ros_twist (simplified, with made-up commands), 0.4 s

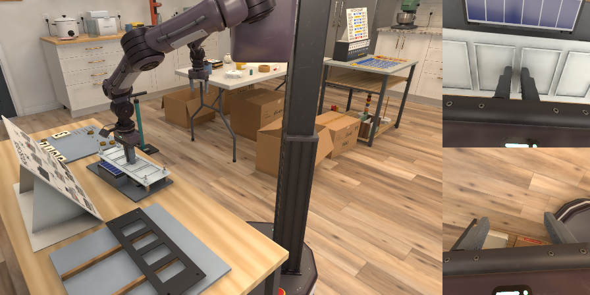R 373 -670 117, 0 0 -100, -94 34 0, 85. L 516 71 58, 0 0 -100, 80 -59 0, 14. Base. Camera 67 1029 618, 9 -89 -46, -99 -10 -1

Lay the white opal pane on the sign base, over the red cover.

right_twist: {linear: {x: 0.000, y: 0.000, z: 0.000}, angular: {x: 0.00, y: 0.00, z: 0.00}}
right_gripper: {position: 0.085}
left_twist: {linear: {x: 0.000, y: 0.002, z: -0.001}, angular: {x: 0.01, y: 0.01, z: 0.02}}
left_gripper: {position: 0.029}
cmd_vel: {linear: {x: 0.000, y: 0.000}, angular: {z: 0.000}}
